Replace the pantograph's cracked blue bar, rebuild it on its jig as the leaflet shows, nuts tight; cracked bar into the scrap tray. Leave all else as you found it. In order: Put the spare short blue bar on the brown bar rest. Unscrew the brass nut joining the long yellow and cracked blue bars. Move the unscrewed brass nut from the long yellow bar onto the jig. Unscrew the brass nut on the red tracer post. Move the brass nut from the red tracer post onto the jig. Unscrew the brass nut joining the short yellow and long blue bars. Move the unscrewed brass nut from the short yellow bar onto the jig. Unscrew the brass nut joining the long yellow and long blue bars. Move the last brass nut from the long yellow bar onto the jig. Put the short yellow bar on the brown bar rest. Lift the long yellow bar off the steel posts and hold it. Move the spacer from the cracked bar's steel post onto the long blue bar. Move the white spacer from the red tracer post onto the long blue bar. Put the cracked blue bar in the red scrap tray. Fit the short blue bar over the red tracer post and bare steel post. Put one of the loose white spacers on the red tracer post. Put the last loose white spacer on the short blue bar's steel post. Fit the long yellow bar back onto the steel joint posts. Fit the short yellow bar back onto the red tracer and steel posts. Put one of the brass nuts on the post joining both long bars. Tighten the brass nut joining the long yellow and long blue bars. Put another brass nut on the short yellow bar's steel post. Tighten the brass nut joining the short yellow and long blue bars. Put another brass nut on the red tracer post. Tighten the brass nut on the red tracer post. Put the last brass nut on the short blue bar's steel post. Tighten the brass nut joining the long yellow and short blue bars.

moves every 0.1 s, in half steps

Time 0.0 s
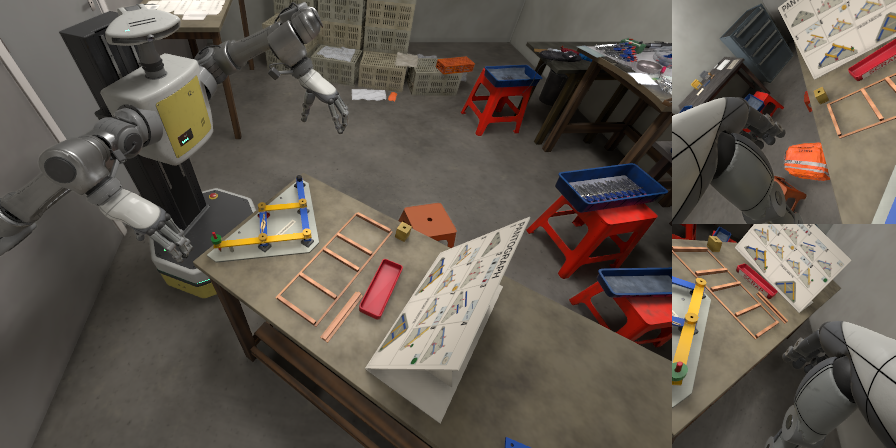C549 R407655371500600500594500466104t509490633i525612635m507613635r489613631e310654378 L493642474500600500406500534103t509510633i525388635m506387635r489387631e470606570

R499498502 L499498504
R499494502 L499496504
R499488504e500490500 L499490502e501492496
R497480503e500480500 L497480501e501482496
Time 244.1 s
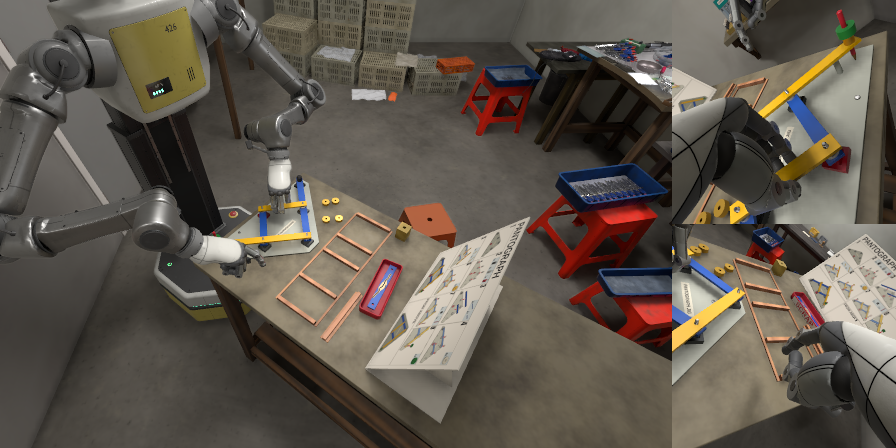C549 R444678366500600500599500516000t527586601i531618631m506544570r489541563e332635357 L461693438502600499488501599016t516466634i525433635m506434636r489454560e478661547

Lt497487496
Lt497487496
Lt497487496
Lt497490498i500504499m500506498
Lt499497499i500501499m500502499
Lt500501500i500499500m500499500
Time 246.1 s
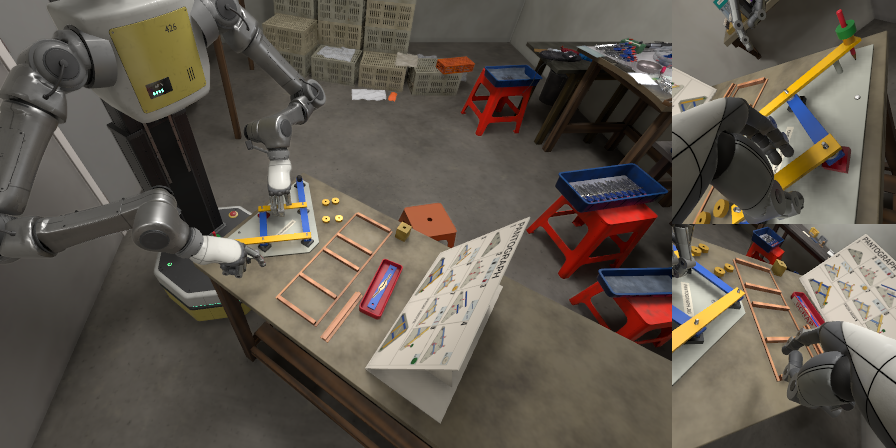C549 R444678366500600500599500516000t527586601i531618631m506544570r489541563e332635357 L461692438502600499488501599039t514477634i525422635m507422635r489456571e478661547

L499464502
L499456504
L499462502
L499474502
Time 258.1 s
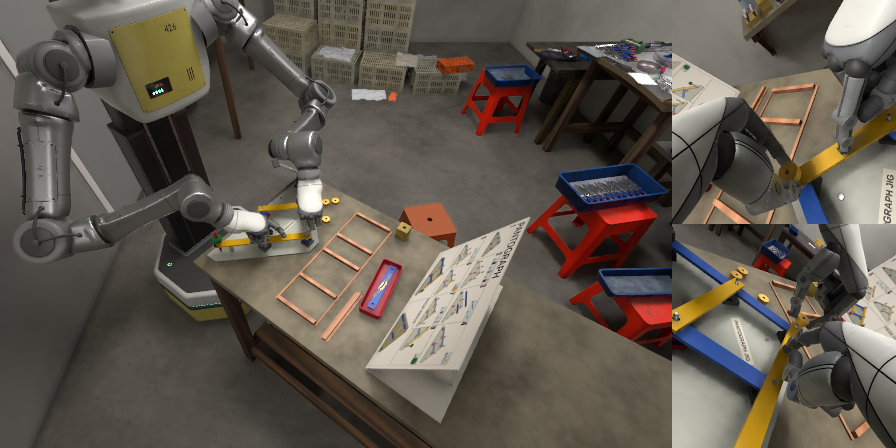C549 R451693401505600501598495517000t527586601i531621630m506544570r489541563e341657372 L485687411500600500484500599008t516466634i517431636m507452568r489453560e488650523

Ri498491503
hold
Ri497490503 L502500501
hold
Ri497489503
hold
Ri498489504
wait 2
Ri497488504 L500506500
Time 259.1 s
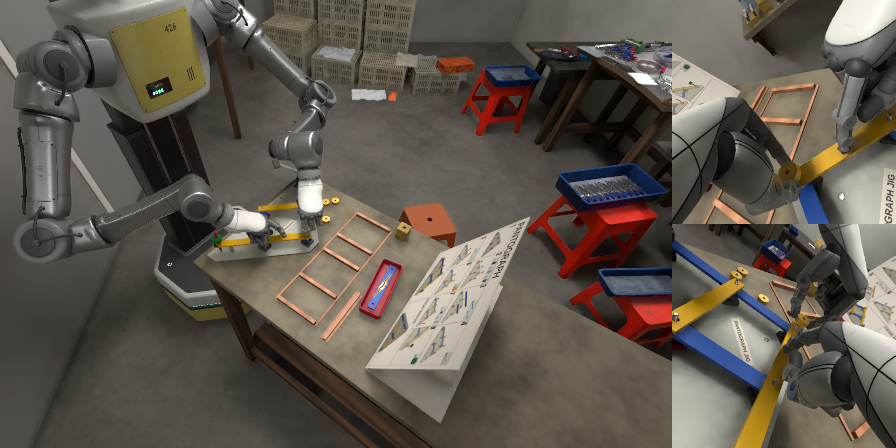C549 R451693401505600501598495517000t527586601i531620630m506544570r489541563e341657372 L485687410500600500484500599008t516466634i517431636m507452568r489453560e488650523

L500510500
Ri497487504 L500508500
Ri497487505
hold
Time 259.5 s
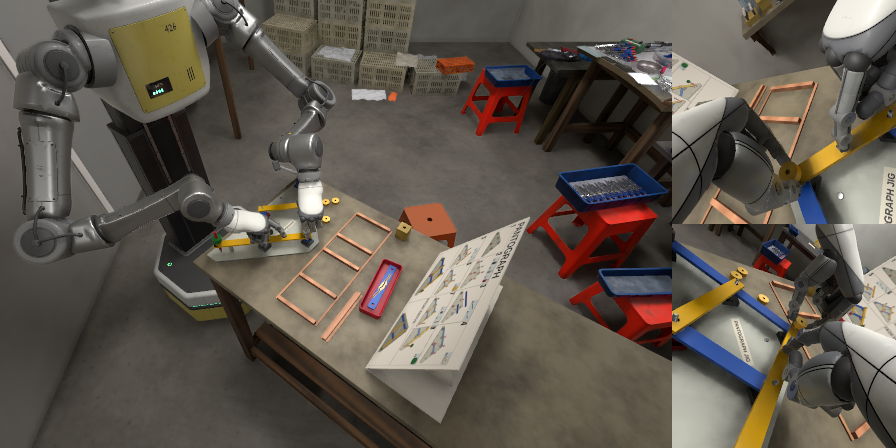C549 R452693401505600502598495517000t527586601i531620630m506544570r489541563e341657372 L485689410500600500484500599008t516466634i517431636m507452568r489453560e487650523

Ri497486505
Lt501491498i501509497
Ri498487504 Lt500497499i500503499
Lt500501500i500499500
hold
Li500499500
Lt500501500i500499500
Ri497487504 Lt500503500i500497500
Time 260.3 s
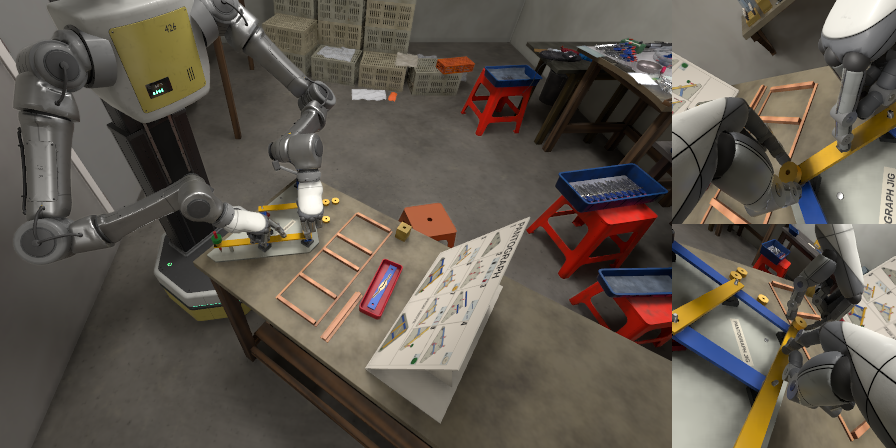C549 R452693401505600502598495517000t527586601i531620631m506544570r489541563e341657372 L485689410500600500484500599012t515468634i517429636m507452568r489453560e487650523

Lt499507500i500494500m500501504r500501503
Lt499509500i500492500m500501507r500503506
Ri497486504 Lt499510500i500490500m500502508r500503507
Lt499510500i500490500m499500507r500502507
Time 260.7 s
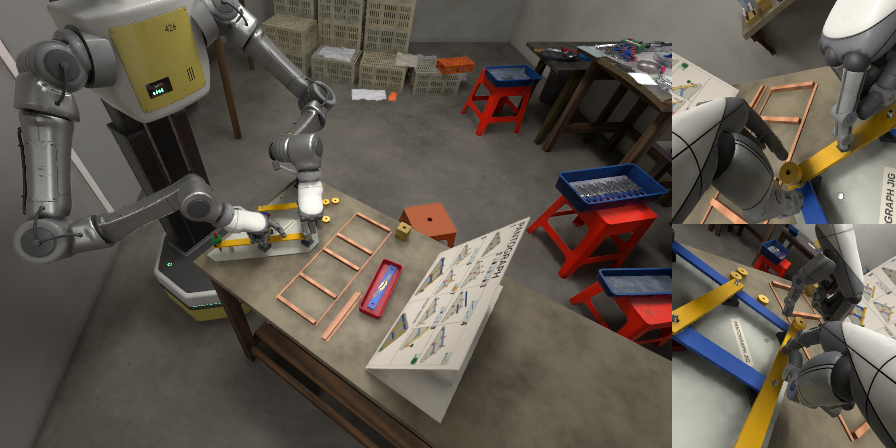C549 R452693401505600502598495517000t527586601i531619631m506544570r489541563e341657372 L485689410500600500484500599026t514479634i517419636m507454576r489456567e487650523

Lt499510500i500490500m499500505
Lr500500503
Ri498486503 Lm500500502
Lr500500501
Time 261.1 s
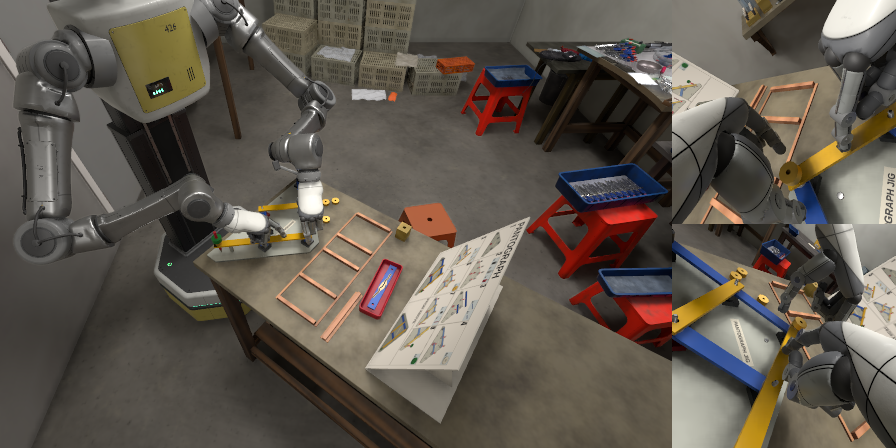C549 R452693401505600502598495517000t527586601i531619630m506544570r489541563e341657372 L485689410500600500484500599038t512487634i517411636m506453580r489456571e487650523

Ri498485504
L499500502
Ri497484504
Ri497484505 L499500504
L498500506
Ri497483505 L500500506
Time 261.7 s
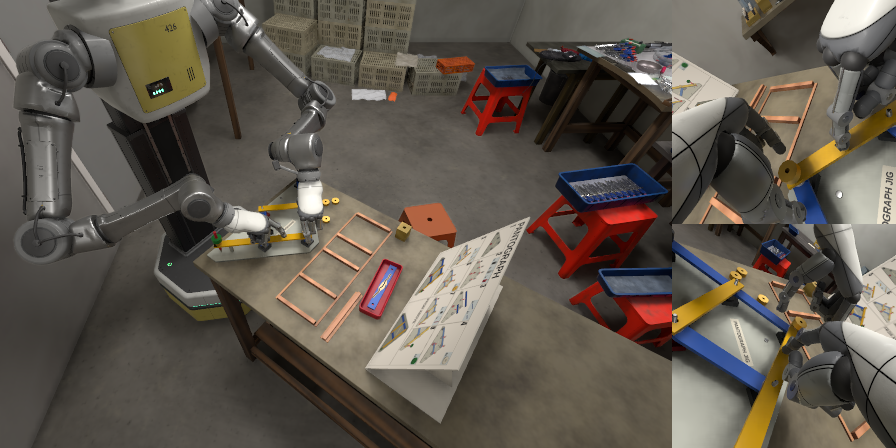C549 R452693401505600502598495517000t527586601i531619630m506544570r489541563e341657372 L485689411500600499484500599038t512487634i517411636m507453580r489456571e487651523

Ri497484505 L500500506
L497500508
L497502508
L498502506
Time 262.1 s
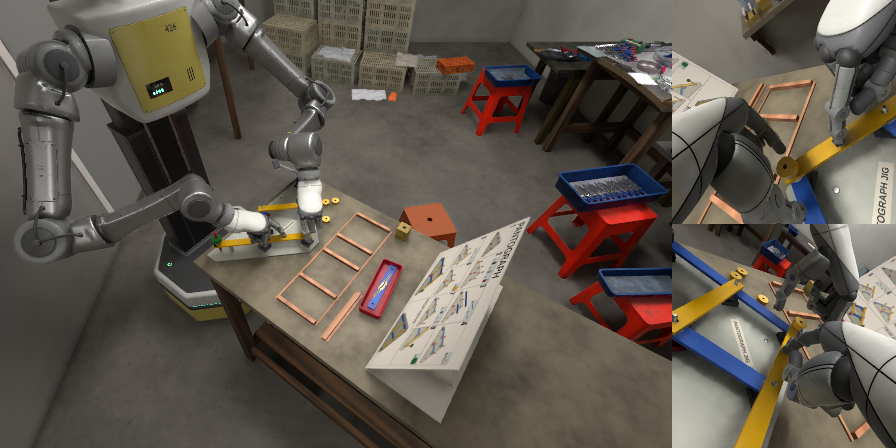C549 R452693401505600502598495517000t527586601i531619631m506544570r489541563e341657372 L484689412500600500483500599038t512487634i517411636m507453580r489456571e487651524

Ri497483505 L498500506
L497500508
L497500508
L496500507
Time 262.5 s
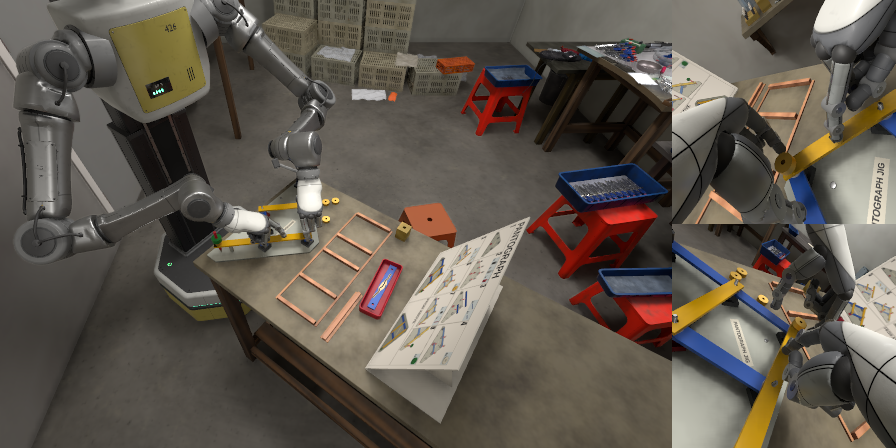C549 R452693401505600502598495517000t527586601i531619631m506544570r489541563e341657372 L484690414500600499483501599038t512487634i517411636m507453580r489456571e487651526

L485500514
L474500521
L475500525
L481500525i500504500
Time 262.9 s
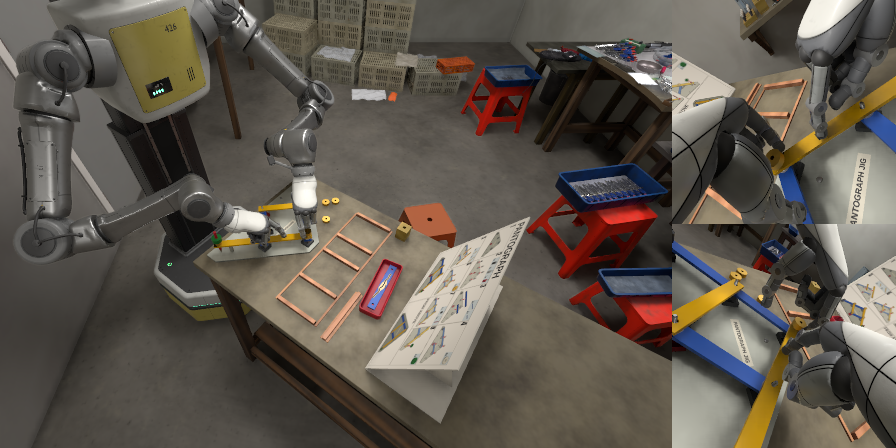C549 R452693401505600502598495517000t527586601i531619631m506544570r489541563e341657372 L480690417500600499484501599040t512487634i517407636m507453580r489456571e486653529

L493500527502500501500
L506500527i499506500
L518500523i499505499
L528500518
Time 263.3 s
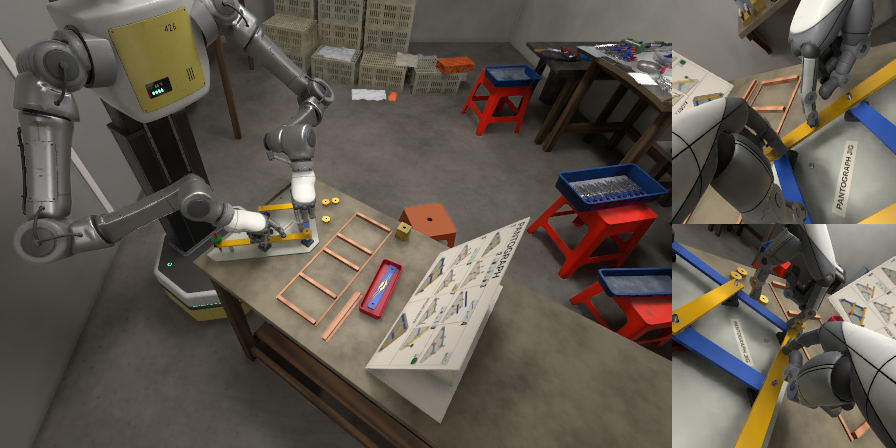C549 R452693401505600502598495517000t527586601i531619631m506544570r489541563e341657372 L480690422500600500484500599037t512487634i517414636m507453580r489456571e486653534

L533500509i498500499
L533500496i498497500
Ri498483504 L526498486i498495500
L518498479i499494501
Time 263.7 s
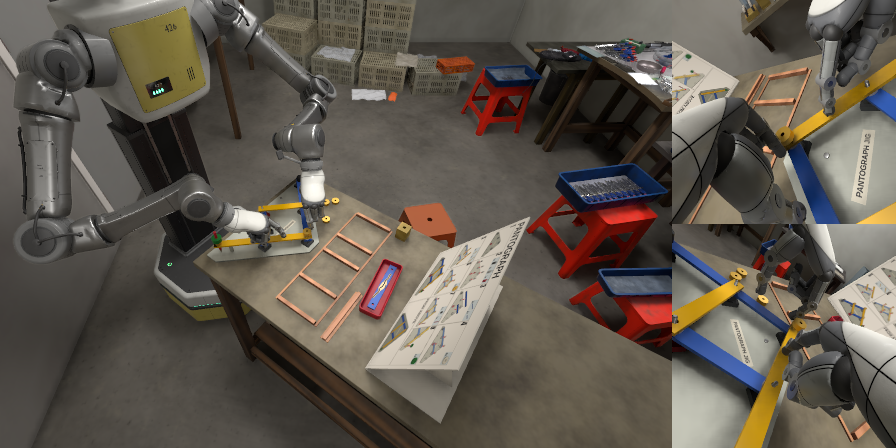C549 R452693401505600501598495517000t527586601i531618631m506544570r489541563e341657372 L486690423500600500484500599036t512487634i515416635m507453580r489456571e488651534

Ri498484504 L505498474i500494501
L494500475i500495500
L482500477i501496500
Ri498485504 L476500483
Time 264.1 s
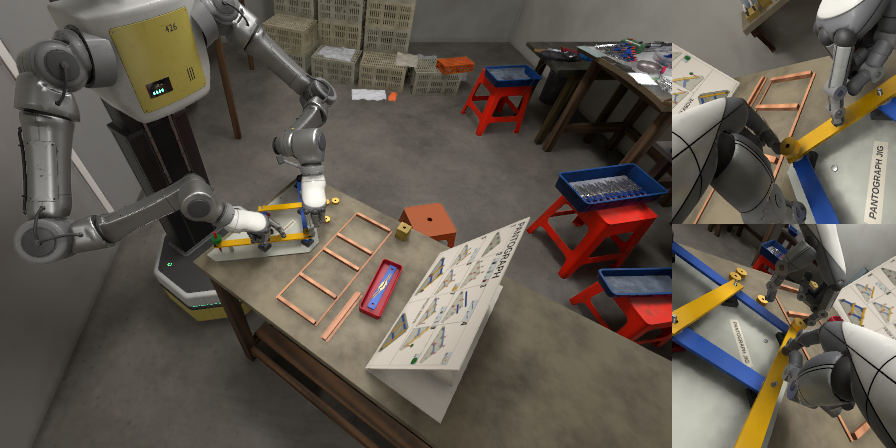C549 R452693401505600502598495517000t527586601i531618631m506544570r489541563e341657372 L486690417500600500483500599039t512487634i514409635m507453580r489456571e487651529

L469498492i502500500
L467498504i502503500
L472500514i502505500
Ri497485504 L482500521i501506500
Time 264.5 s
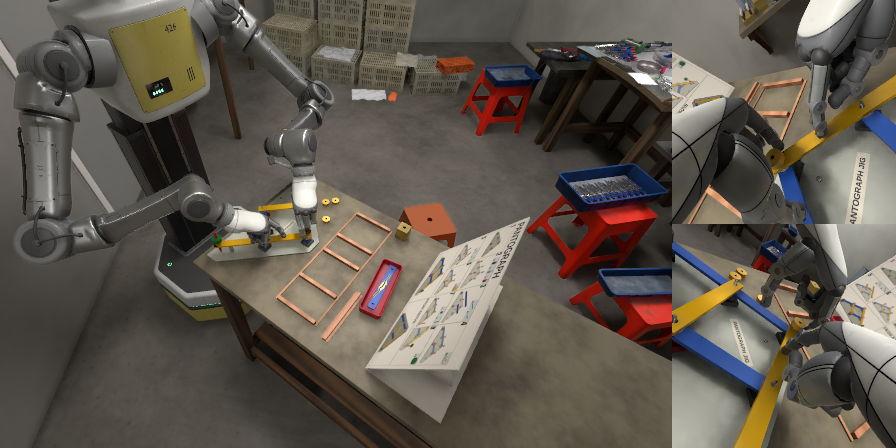C549 R452693401505600502598495517000t527586601i531618631m506544570r489541563e341657372 L480690417500600500483500599041t512487634i516406635m507453580r489456571e485653529

Ri497485504 L493500527i501507500
L505500529i500507500
L517500525i499506500
L526498517
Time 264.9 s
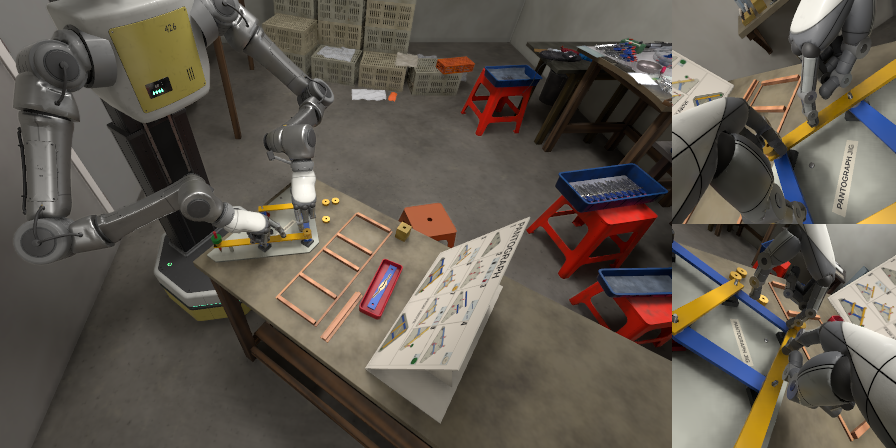C549 R452693401505600501598495517000t527586601i531619631m506544570r489541563e341657372 L480690422500600500484500599037t512487634i518414635m507453580r489456571e486653534

L531500508i498500500
L532500498i498498500
L528500486i498496501
Ri498485504 L518498479i499495501
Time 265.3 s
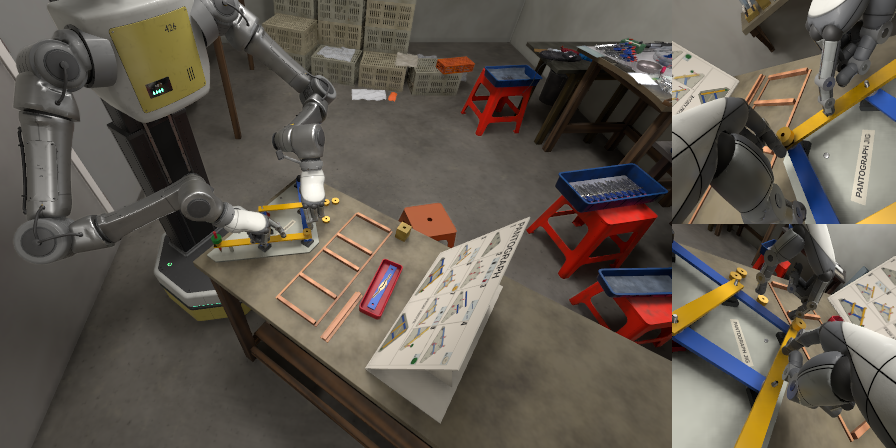C549 R452693401505600501598495517000t527586601i531618631m506544570r489541563e341657372 L486690422500600500484500599036t512487634i516416635m507453580r489456571e488651534

L505498474i500494500
Ri498486504 L494500473
L485500470i500496500
L479498470i501497500e498500468
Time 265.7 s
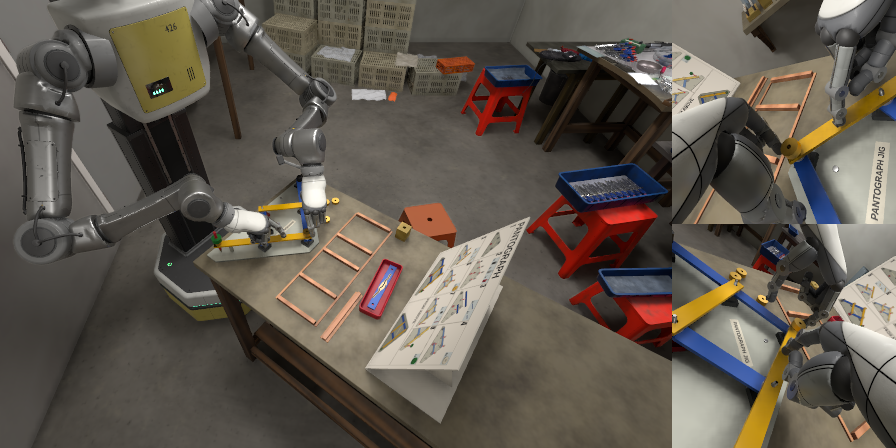C549 R452693401505600502598495517000t527586601i531618631m506544570r489541563e341657372 L487690418500600500483500599038t512487634i515411635m507453580r489456571e487651529

L481498481
Li501501500
L500500500
Li500502500
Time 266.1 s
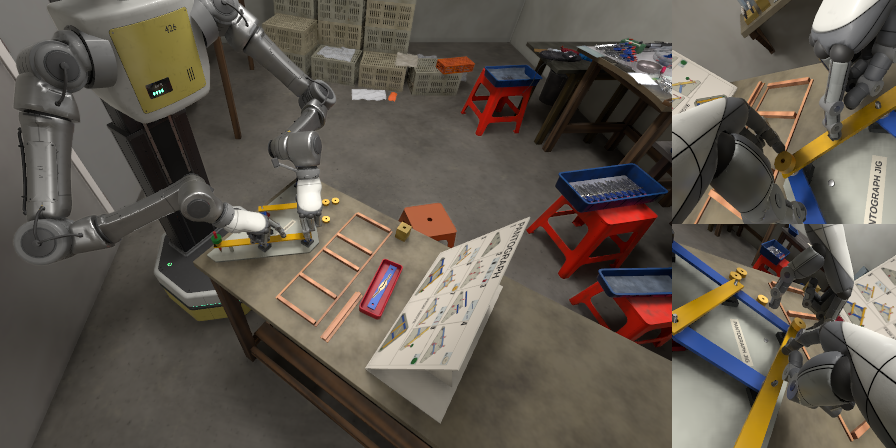C549 R452693401505600502598495517000t527586601i531618631m506544570r489541563e341658372 L484690414500600500483500599039t512487634i516410636m507453580r489456571e487651526

L497500501
L486500510
L475500519
L473500523
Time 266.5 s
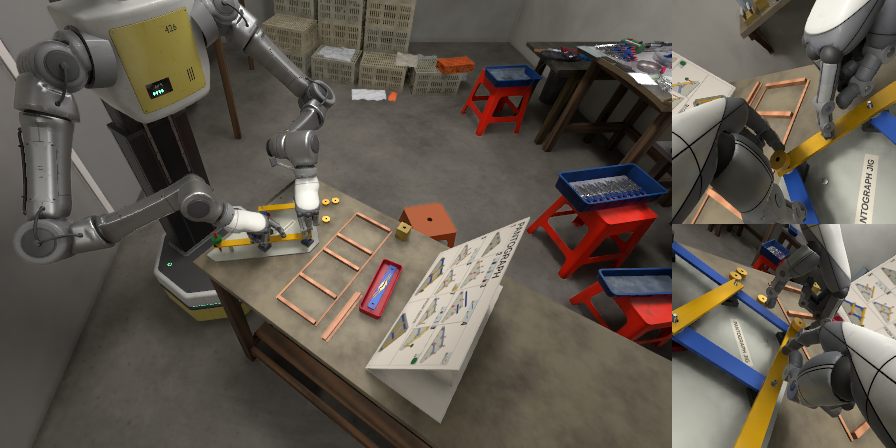C549 R452693401505600502598495517000t527586601i531618631m506544570r489541563e341657372 L482690415500600500484500599039t512487634i516410636m507453580r489456571e486652528

L481500525i501503500
L495500528i500505500
Ri497486505 L505500529i500506500
L519500525
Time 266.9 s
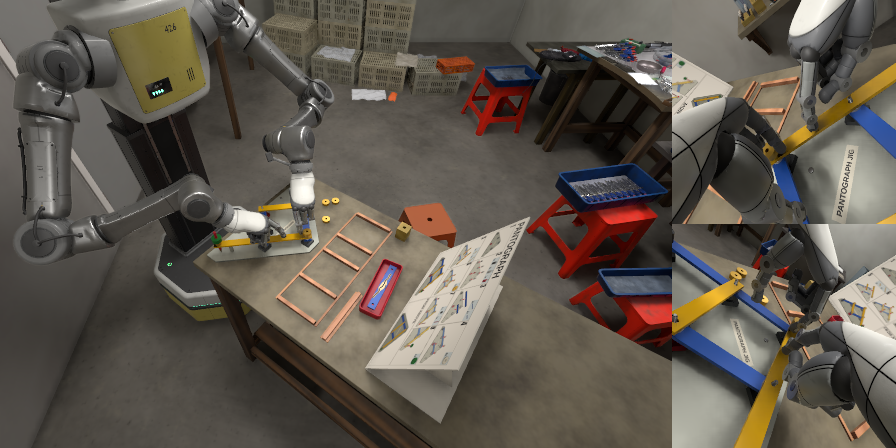C549 R452693401505600502598495517000t527586601i531619631m506544570r489541563e341657372 L479690421500600500484500599039t512487634i518411636m507453580r489456571e486653533

L528500518
Ri498487504 L533500507i498500500
L533500496i498498500
L528500486i498495500
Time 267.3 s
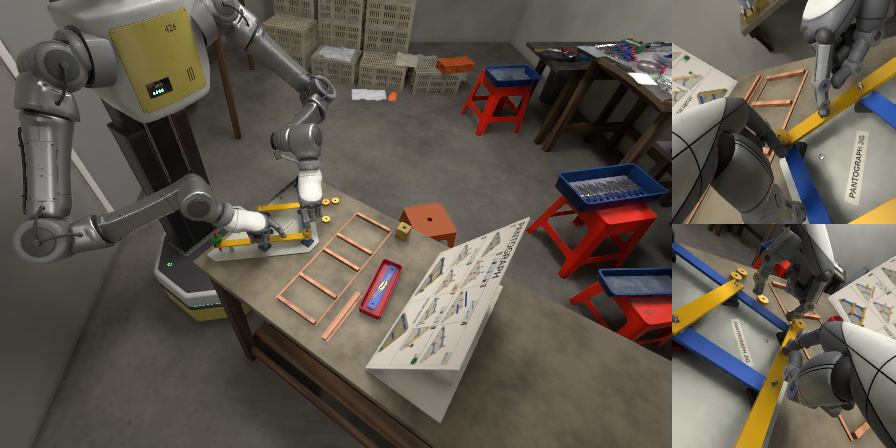C549 R452693401505600501598495517000t527586601i531618632m506544570r489541563e341657372 L485690423500600500484500599035t512487634i516417635m507453580r489456571e488651535

L520498479i499494500
L506498475i499493500
L494500475i500494500
Ri498489503 L482500477
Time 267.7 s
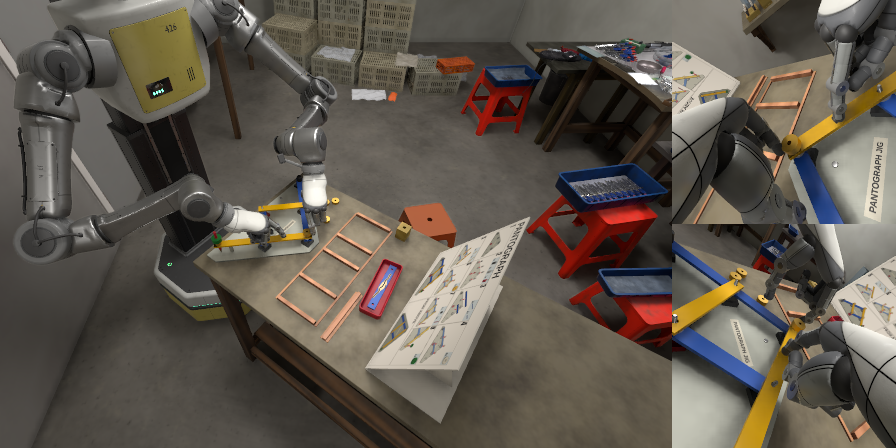C549 R452693401505600502598495517000t527586601i531618632m506544570r489541563e341657372 L487690418500600500483500599038t512487634i515411635m507453580r489456571e488651530

L474498483i501497500
L468498494
Ri498488503 L468500502i502502500
Ri498488503 L472500514i502504500
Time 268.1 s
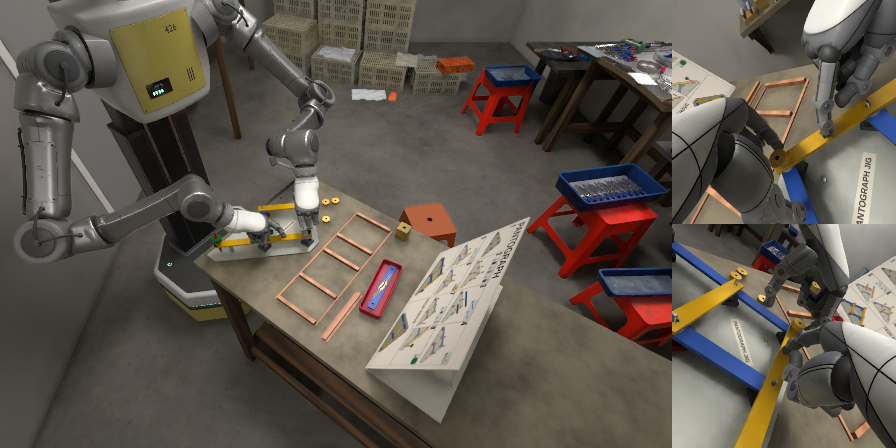C549 R452693401505600502598495517000t527586601i531619631m506544570r489541563e341657372 L481690416500600500483500599041t512487634i515406635m507453580r489456571e486653528

L480500523
L493500527i501505500
L505500529i500505500
Ri498487504 L517500525
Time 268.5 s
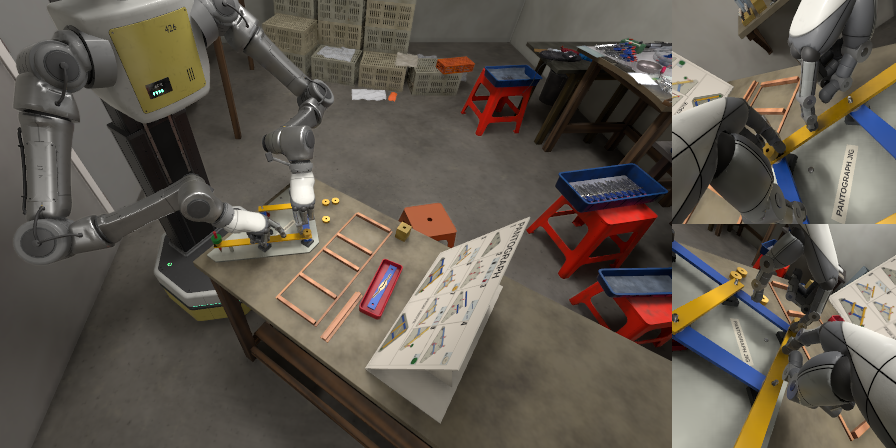C549 R452693401505600502598495517000t527586601i531619630m506544570r489541563e341657372 L479690421500600500484500599039t512487634i518410635m507453580r489456571e486654533

L527500520i499504500
L535500510
L535500497i498498500
L528498486
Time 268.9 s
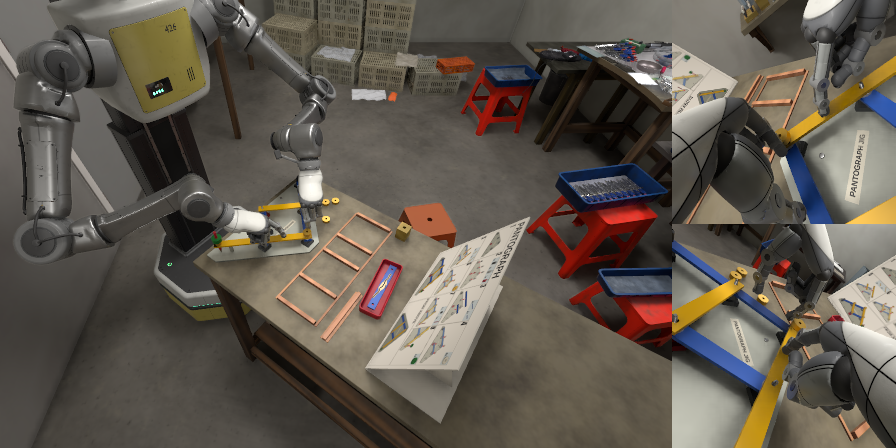C549 R452693401505600501598495517000t527586601i531619631m506544570r489541563e341657372 L485690423500600500484500599036t512487634i517416635m507453580r489456571e488652535

Ri498487504 L520498479i499495500
L507500473i499495500
L494500473i500495500
L483498475
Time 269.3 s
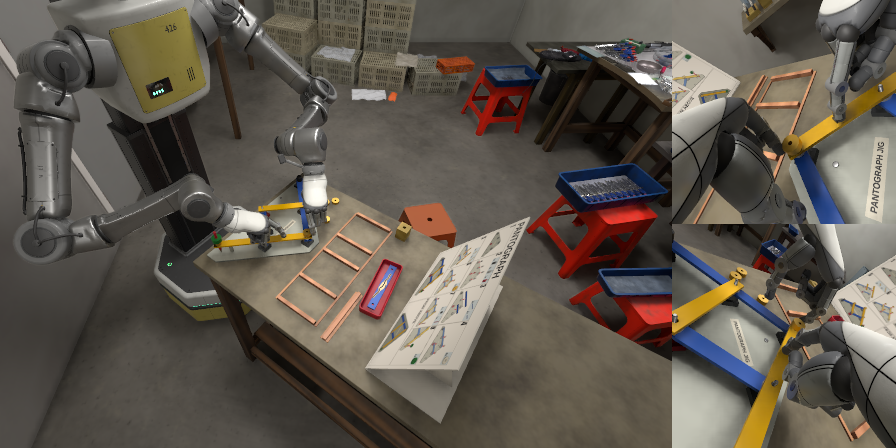C549 R452693401505600502598495517000t527586601i531619631m506544570r489541563e341657372 L487690418499600500484500599038t512487634i515412635m507453580r489456571e488651530

L474498483i501497500
Ri498487505 L467500493
L465500505
L470500515i502503500
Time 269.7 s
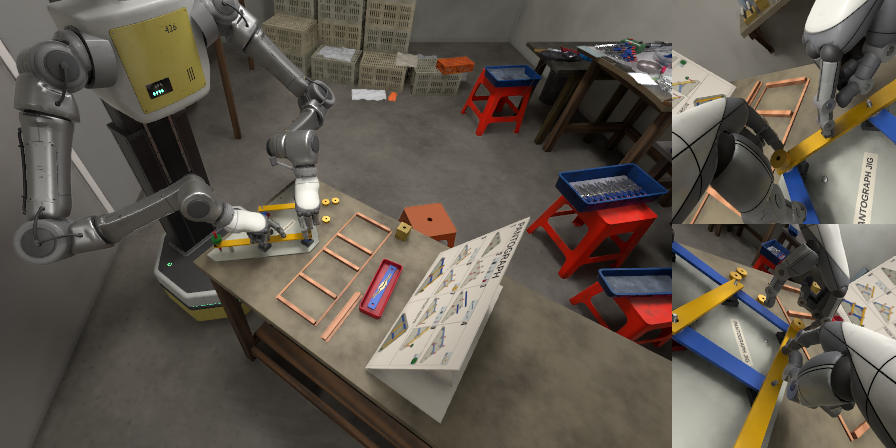C549 R452693401505600502598495517000t527586601i531619631m506544570r489541563e341657372 L481690416500600500483500599041t512487634i516407635m507453580r489456571e486653528

Ri498488504 L480500523i501505500
Ri497486504 L492500529i501506500
L505500529i500506500e507492528
Ri497487503 L517500525
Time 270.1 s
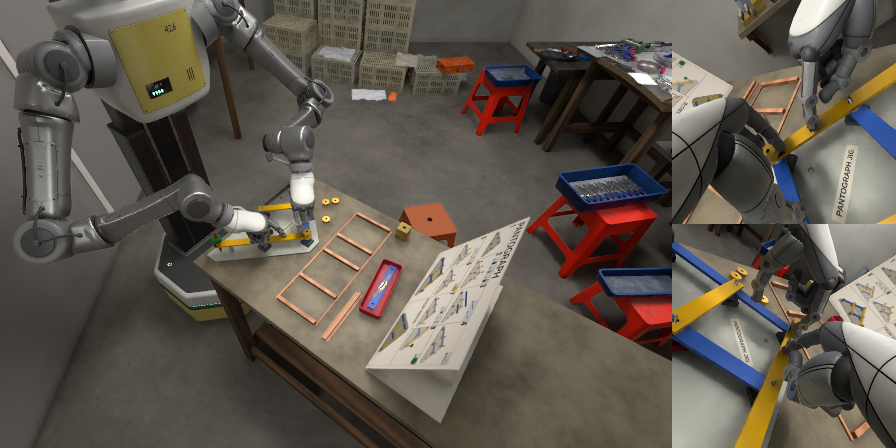C549 R452693401505600502598495517000t527586601i531619631m506544570r489541563e341657372 L479690420500600500484500599041t512487634i517407635m507453580r489456571e486653532

L527500520i499508500
L538500513i498509500
L545500505i495512500
Ri497484505 L546502496i492513500
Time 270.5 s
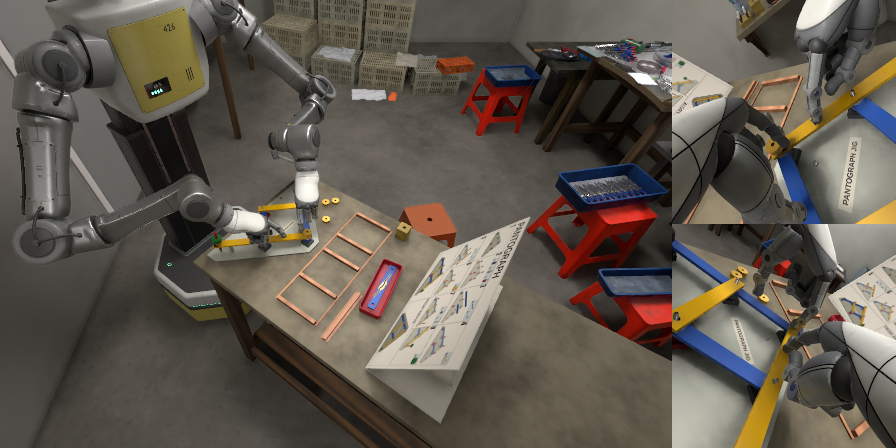C549 R451693401505600501598495517000t527586601i531621630m506544570r489541563e341657372 L482689422499600499487500599040t512487634i526407636m507453580r489456571e488651534

L544502488i489512499
Ri497483505 L540502482i487510499
Ri498482505 L531504477i485506498
L520504473i484501498
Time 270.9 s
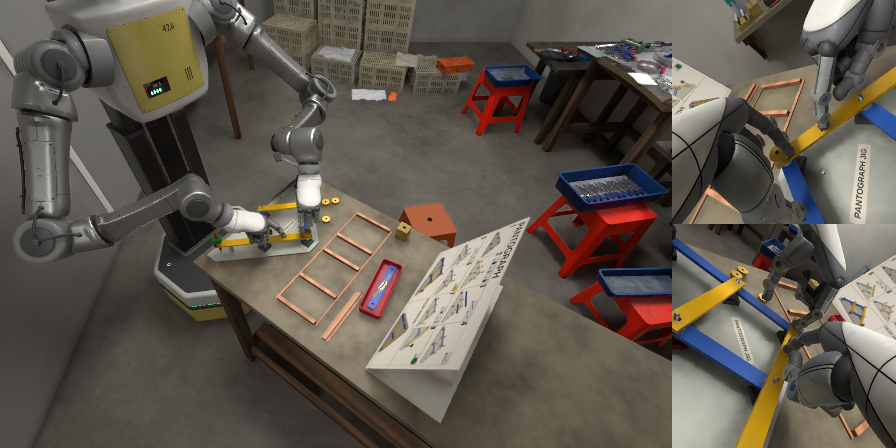C549 R451693401504600501599495516000t527586601i530621630m506544570r489541563e342657372 L483689418498600499489500599033t512487634i526423636m507453580r489456571e488650530

Ri498481505 L513502473i484495499
L517500482i484489499
Ri499482505 L523500493i486483500
Ri499482506 Li487477500
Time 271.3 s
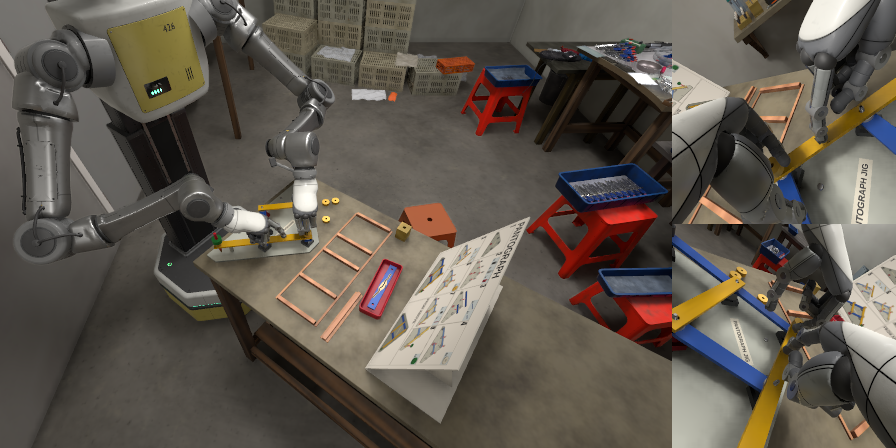C549 R451693401505600501599495516000t527586601i530620630m506544570r489541563e342657372 L480690414498600500487500599028t512487634i517432633m507453580r489456571e487651526

Ri499481506 Li487473500
Li486469499
Li486466499
Ri499481505 Li486463498
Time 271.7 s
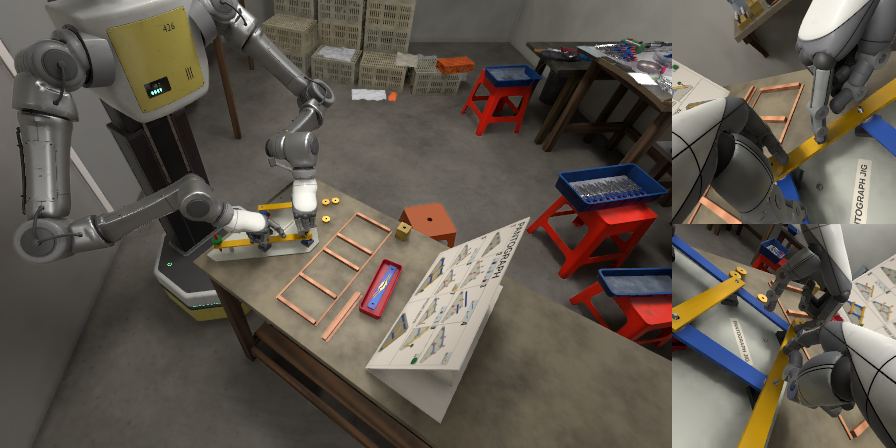C549 R451693401505600501599495516000t527586601i530620631m506544570r489541563e342657372 L480690414498600500487500599031t512487634i516426634m507453580r489456571e487651526

Li487463496
Li499500499
Li503516502
Li504519503
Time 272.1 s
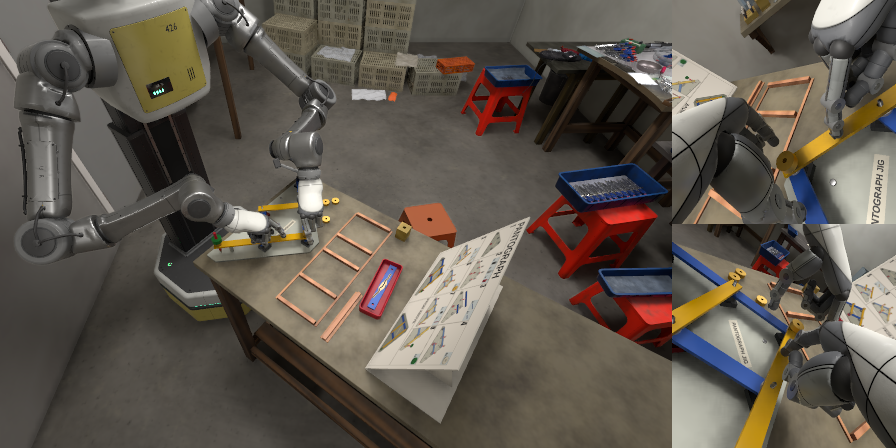C549 R452693401505600502598494517000t527586601i531616632m506544570r489541563e341657372 L484690414499600500484500599044t512487634i513400634m507453580r489456571e487651526

Ri498486503
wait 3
Ri498485504
Ri498485504
Ri498486504 Lt500503500
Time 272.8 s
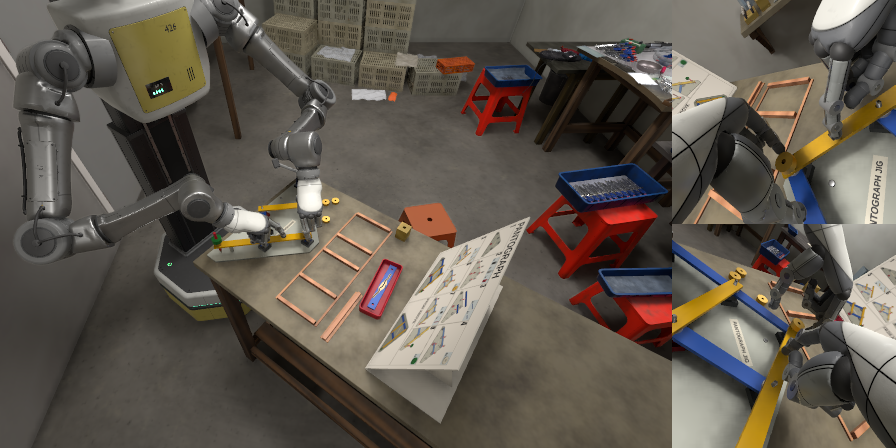C549 R452693401505600502599495516000t527586601i531618631m506544570r489541563e341657372 L484690414500600500484500599039t512487634i516411635m507453580r489456571e487651526

R494508500 L500498500500498500500t500500499i501504500
R494492500 L501498498500494500500t500499500i500505500
R495466496 L499498497500492500500i500505500
R495438490 L499498497500490500500t501497500i500505500
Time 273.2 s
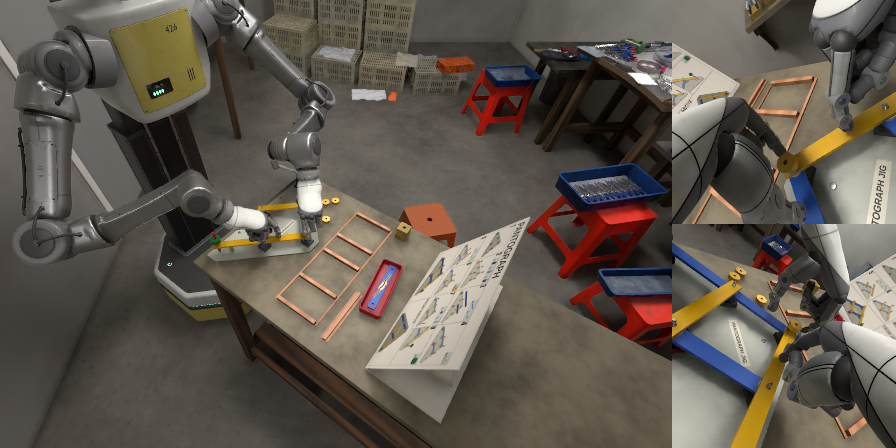C549 R451688400502600501599498516000t527586601i529605635m506544570r489541563e342656371 L484690413499600500479500598036t512487634i516416636m507453580r489456571e486652525

R491434465i501505499 L499498497500490500500i500505500
R484454434i501511497 L499498497500490500500i500505500
R481474411i501512497 L499498497499490497500t500497500i500505500
R480486404i501508497 L499500497498490499500t500497500i500506500
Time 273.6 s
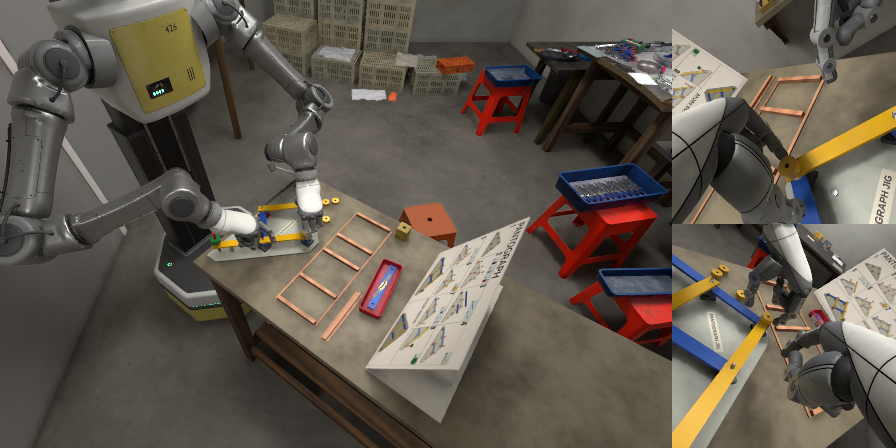C549 R448679385500600500599500516000t527586601i531616632m506544570r489541563e339645362 L484690412500600500472500596030t513483634i516422636m507453580r489456571e485653524

R481490407e467458474 L501500498500490500500t501496500i500506500
R480492415e473464480 L501498498500490500500t501496500i500506500
R484492434 L501498498500490500500t501496500i500500499
R490494454 L501498498500490500500t501496500
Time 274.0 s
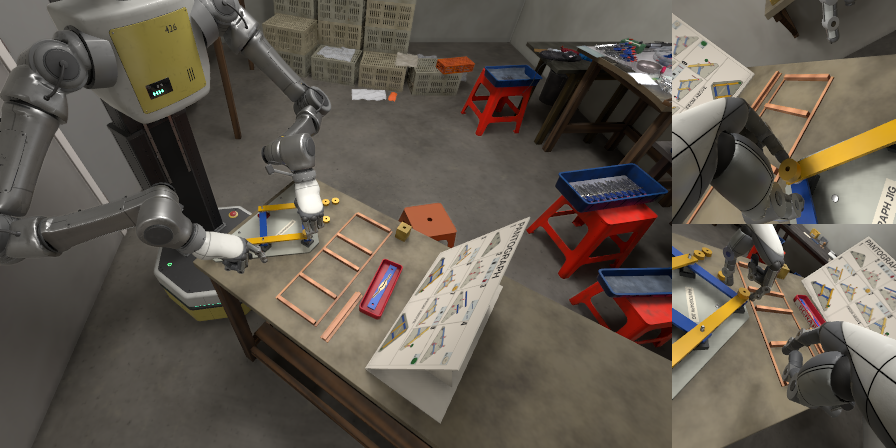C549 R444678368500600500599500516000t527586601i531619631m506544570r489541563e332637358 L485690411499600500465500594023t514479634i516425635m507453580r489456571e483655522

R495496477 L501498498500490500500t501496500i500498500
L501498498501490498500t501496500
L501500498501490498500t501496500i500498500
L501498498500490500500t501496500i500499500
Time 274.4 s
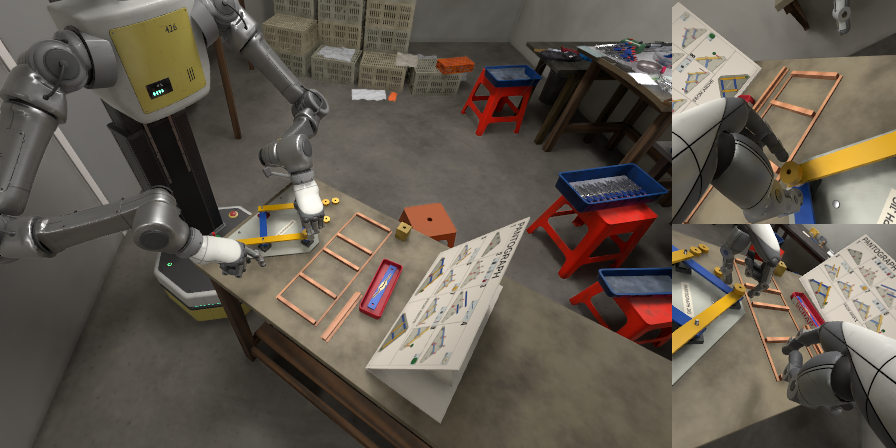C549 R444678366500600500599500516000t527586601i531619631m506544570r489541563e332635357 L485690410500600500458500591019t515474634i517423635m507453580r489456571e481656520

L499498497500490500500t501496500
L498498499498490499500
Lt501497500
L499498502500498500500
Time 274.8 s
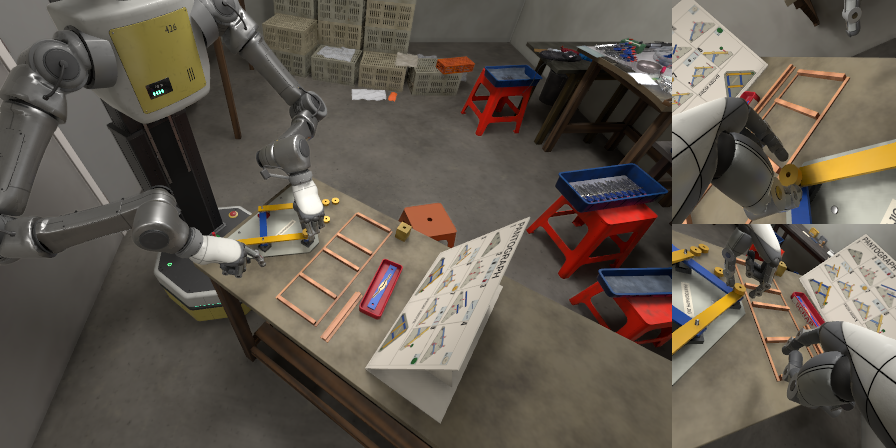C549 R444678366500600500599500516000t527586601i531619631m506544570r489541563e332636357 L485690410500600500453500588016t515470634i517422636m507453580r489456571e480658519

Lt501497501
Lt500502500
Lt500497499i500506499m500500499
Lt501491497i501512498m500500497r500500497
Lt502483496i502517496m500500496
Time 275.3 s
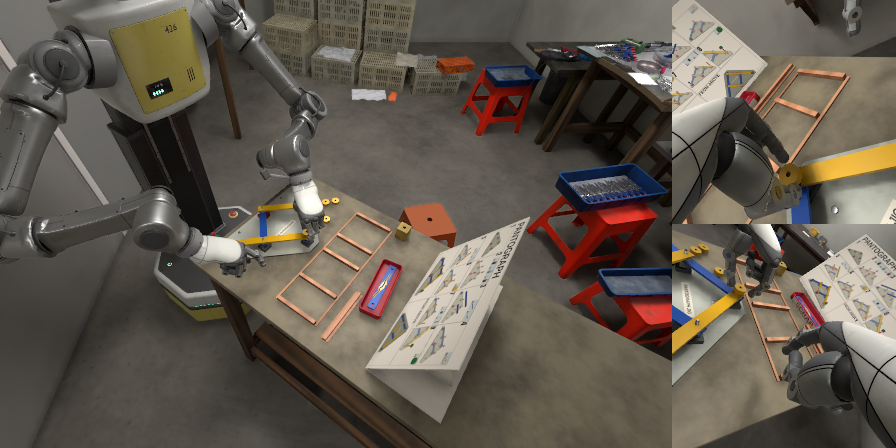C549 R444678366500600500599500516000t527586601i531619631m506544570r489541563e332636357 L485690410500600500453500588012t515469634i517428635m507453579r489456570e480657519

Lt501485496m500500496r500500497
Lt501485496i501510497m500500497r500500497
Lt501485496i501511497m500500497r500500497
Lt501485496m500500497r500500497
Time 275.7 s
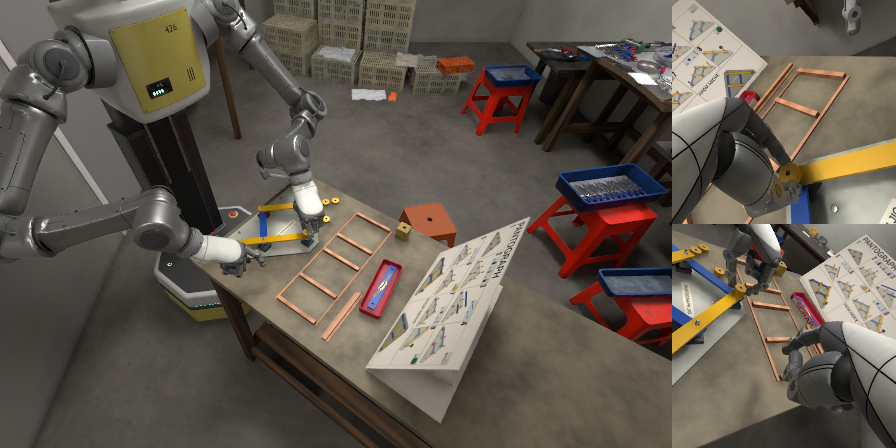C549 R444678366500600500599500516000t527586601i531619631m506544570r489541563e332636357 L485690410500600500453500588008t516467634i517432634m507453574r489456566e480657519

Lt501484495m500500497r500499497
Lt501484495m500500497r500499497
L500498500500514500500t501484495m500500497r500499497
L500498500500534500500t501484496m500499497
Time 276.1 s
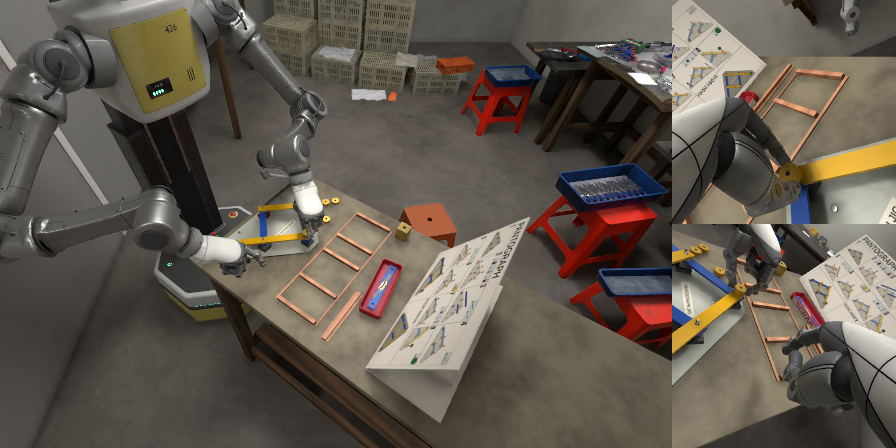C549 R444678366500600500599500516000t527586601i531619631m506544570r489541563e332636357 L485690410500600500456499590007t516467634i517432634m507453570r489455562e480657519

L500498500498548499500t501484495r500499498
L499498502497550501500t501484495m500499498
L499498502499550502500t501484495m500499499r500498499
L500498500500552500500t501485495
